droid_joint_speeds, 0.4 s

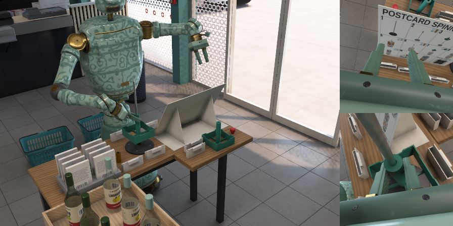R joints 42 42 -45 88 -103 67 -75, 523 -152 934, 21 77 -61, 96 -27 0, 25. L joints 88 63 -67 112 -141 106 13, 519 318 1141, 47 0 -89, -1 -100 0, 42. Torso joints 375. Base. Camera 1893 -959 1772, -71 53 -46, 61 79 -3

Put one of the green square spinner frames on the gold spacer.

[-0.02, 0.13, 0.06, 0.08, 0.08, 0.05, -0.04, 0.60, 0.54, -0.14, -0.02, -0.25, 0.06, 0.51, -0.36, 0.62, 0.000, 0.000, 0.000, 0.000]
